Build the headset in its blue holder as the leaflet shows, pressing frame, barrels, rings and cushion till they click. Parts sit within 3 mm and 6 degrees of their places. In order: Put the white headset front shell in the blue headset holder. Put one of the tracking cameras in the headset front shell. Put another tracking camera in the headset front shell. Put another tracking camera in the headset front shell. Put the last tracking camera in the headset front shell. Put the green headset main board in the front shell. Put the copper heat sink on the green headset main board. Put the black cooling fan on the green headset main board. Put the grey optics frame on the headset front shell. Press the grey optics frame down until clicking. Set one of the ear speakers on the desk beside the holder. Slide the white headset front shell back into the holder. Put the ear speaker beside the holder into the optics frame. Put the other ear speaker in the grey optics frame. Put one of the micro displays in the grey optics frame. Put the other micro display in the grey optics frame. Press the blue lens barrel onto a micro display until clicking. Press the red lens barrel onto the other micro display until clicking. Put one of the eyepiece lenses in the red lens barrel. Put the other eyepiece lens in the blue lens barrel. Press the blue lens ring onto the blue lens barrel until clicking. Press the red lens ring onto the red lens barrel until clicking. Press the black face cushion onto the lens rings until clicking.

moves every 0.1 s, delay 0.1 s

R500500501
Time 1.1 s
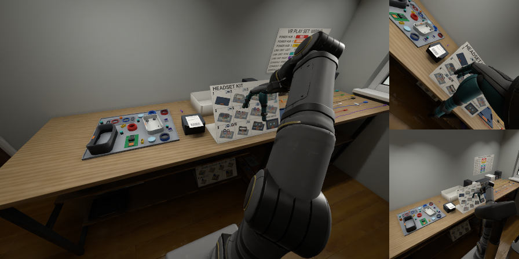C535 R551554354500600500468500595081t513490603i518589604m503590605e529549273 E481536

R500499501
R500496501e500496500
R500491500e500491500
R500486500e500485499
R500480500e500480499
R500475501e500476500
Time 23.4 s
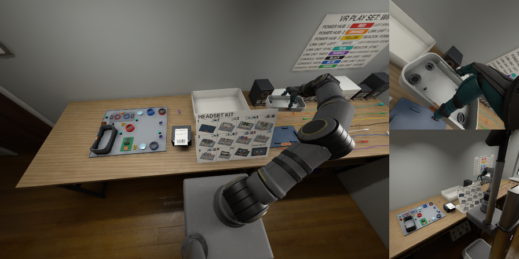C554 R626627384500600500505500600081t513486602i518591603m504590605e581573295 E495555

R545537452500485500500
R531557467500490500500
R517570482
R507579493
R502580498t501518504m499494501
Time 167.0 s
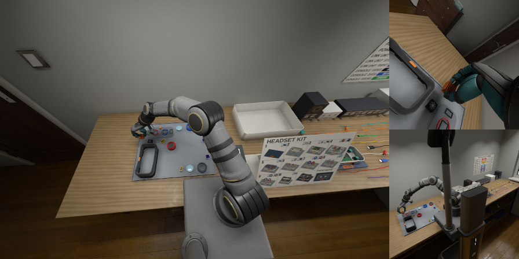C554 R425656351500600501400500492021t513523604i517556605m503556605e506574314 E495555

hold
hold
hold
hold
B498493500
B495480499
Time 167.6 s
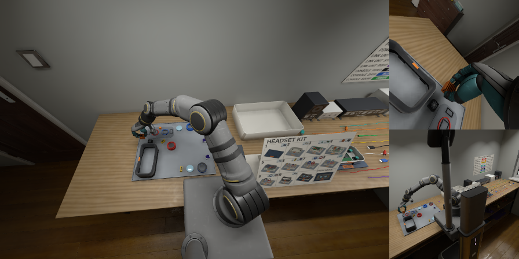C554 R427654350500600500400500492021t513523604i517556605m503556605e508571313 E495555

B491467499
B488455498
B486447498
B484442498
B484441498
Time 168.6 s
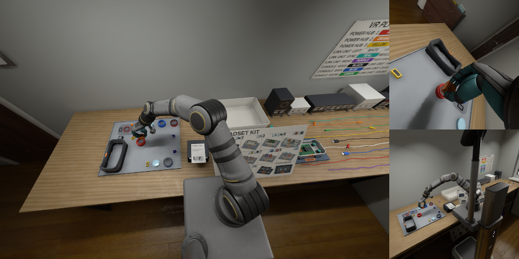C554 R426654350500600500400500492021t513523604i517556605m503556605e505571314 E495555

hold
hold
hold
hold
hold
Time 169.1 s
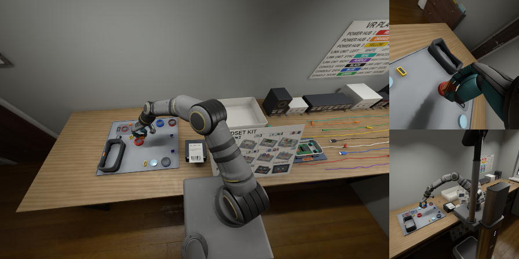C554 R426655350500600500400500492021t513523604i517556605m503556605e508571313 E495555

hold
R520490516500504500500
R539481532500508500500
R555474545500512500500
R561472550500513500500
R563471551500514500500
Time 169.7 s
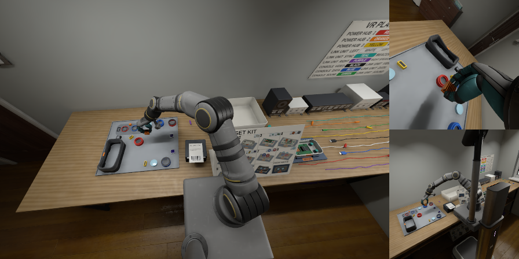C554 R435650357500600500400500498021t513523604i517556605m503556605e513568314 E495555

R564470552500514500500
R565470552500514500500
R565470552500514500500
R566471550500514500500
R568473548500514500500
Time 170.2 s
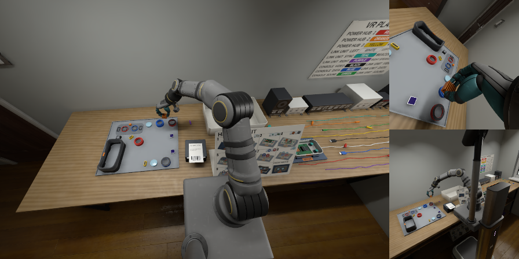C554 R459639377500600500401500517021t513523604i517556605m503556605e525564314 E495555

R572479542500514500500
R577485536500514500500
R581491529500514500500
R583495523500514500500
R585498520500515500500t500515496m501493497
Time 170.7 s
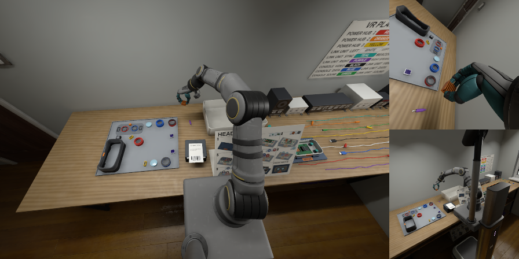C554 R487631393500600500406500535021t513523604i517556605m503556605e534564314 E495555

R585499518500515500500
R585499518500515499500
R585499518500514499500
R586500515500514500500
R586500511500514500500
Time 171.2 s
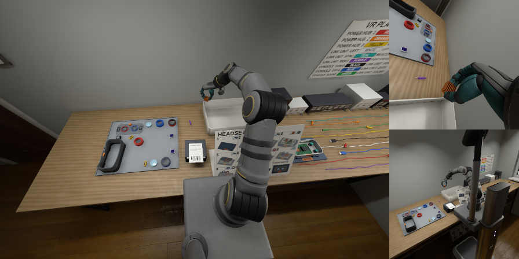C554 R520631401500600500415500553021t512522604i517556605m504556605e545564314 E495555

R587500502500515500500
R586500494500515500500
R586499486500515500500t502517495i500491497e523498489
R585499481500515500500
R584499478500514499500
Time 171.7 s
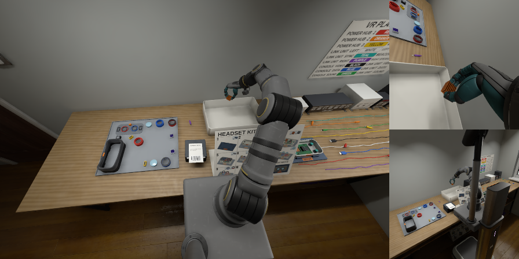C554 R553631401499600500427499569021t512522604i517555605m504556605e555566312 E495555

R583500477500514499500
R584500477500514500500
R584500476500515500500
R583500473499515500500
R580500469500515500500
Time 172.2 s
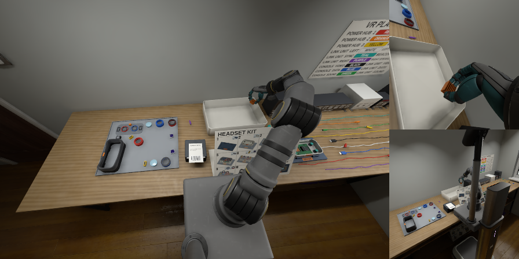C554 R586631392500600500442499581021t512522604i518556605m504556605e565567307 E495555

R576502461500514500500
R572502454500514499500
R568503447500515499500
R565503444500515499500
R564504442500515500500
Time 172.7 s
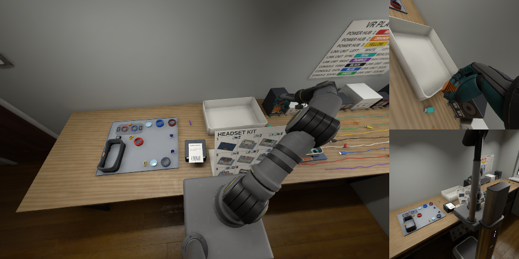C554 R615632377500600500459500591021t512522604i518556605m504556605e574569301 E495555

R563504441499515500500
R563504441499515500500
R562506442499514500500
R558518446500513500500
R551534452500511500500
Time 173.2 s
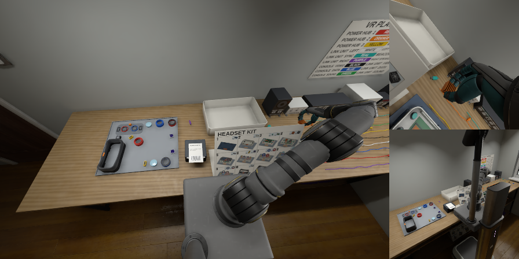C554 R640633354500600500478500598021t512522604i518556605m504556605e582571292 E495555

R535554467
R520570481t503517495m499494498
R509580492
R503582497
R500571499
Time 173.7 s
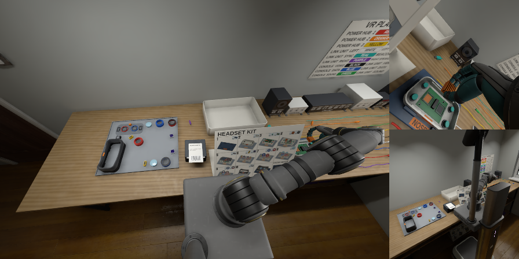C554 R654654342499600500487500599021t513522605i518556605m503556605e591583288 E495555

R499556500
R499537500
R499522500
R499511500
hold
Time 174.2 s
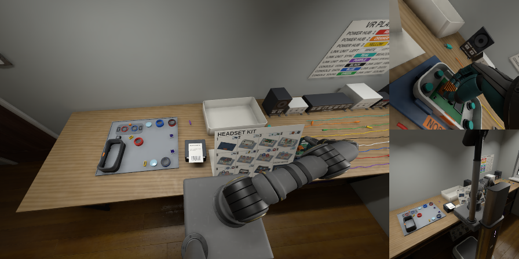C554 R654675341500600500487500599021t514522605i518556605m503556605e595595289 E495555

hold
R500500501
hold
hold
Rt500517495
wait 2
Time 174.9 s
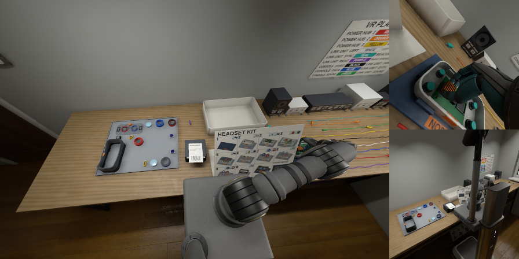C554 R654676341500600500487500599021t514522605i518556605m503556605e595596289 E495555

hold
hold
R499499500
R498500500
hold
hold
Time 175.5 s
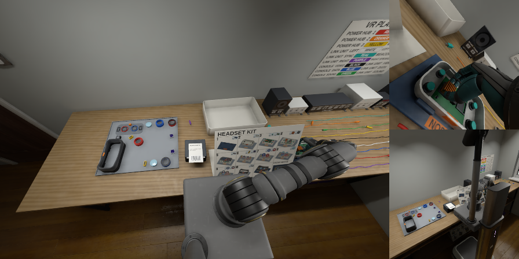C554 R654676341500600500487500599021t513522604i518556605m503556605e595595289 E495555

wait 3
R499501501
hold
R500502501
R500502501
R500502502
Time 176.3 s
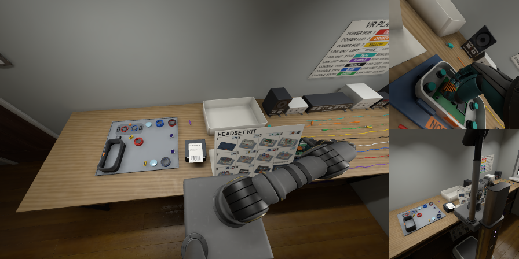C554 R653677341500600500487500599021t513522604i518556605m503556605e595596289 E495555

hold
R500501502
hold
R500502501
R500503501
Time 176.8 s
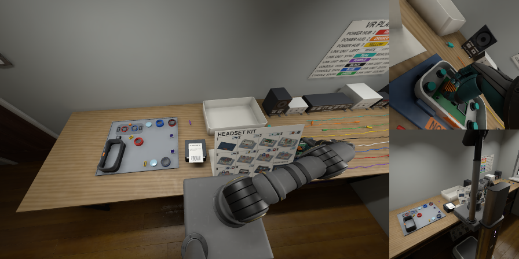C554 R654677342500600500487500599021t513522604i518556605m503556605e595597289 E495555

R500504500
R499504500
hold
R499503500
R500499501
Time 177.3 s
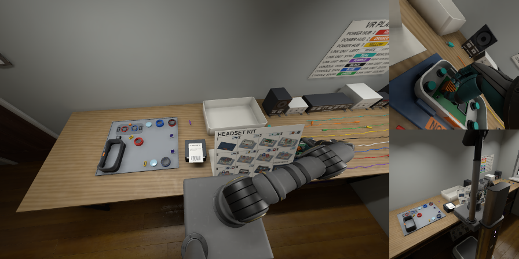C554 R654678342500600500487500599021t512522604i518556605m503556605e595597289 E495555

hold
hold
hold
hold
hold
